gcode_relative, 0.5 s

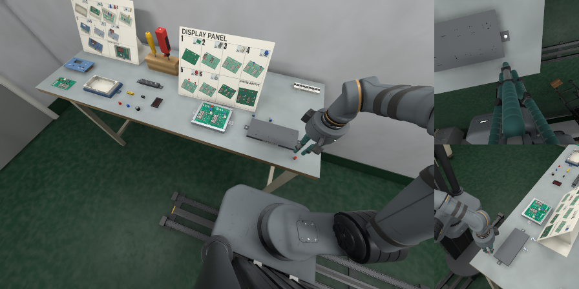R 377 -36 61, 1 0 -100, 51 -86 0, 20. Base. Camera 1 190 635, 44 16 -88, 33 -94 0

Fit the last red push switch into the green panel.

G91 G1 X-0.1 Y-1.5 Z-6.4 A0.2 B0.0 C-0.1 S20.3
